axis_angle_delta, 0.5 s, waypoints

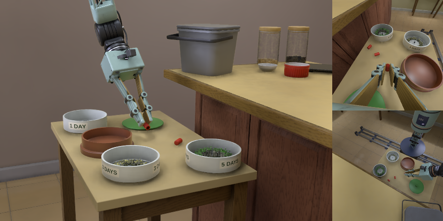R 791 130 70, 13 -63 -76, -99 -11 -8, 14. Camera 348 -1030 437, 40 88 -27, 91 -41 1

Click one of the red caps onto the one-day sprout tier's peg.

position: -6.0 6.3 4.1; rotation: 0.97 -0.09 -0.24 36.1; gripper: 0.0
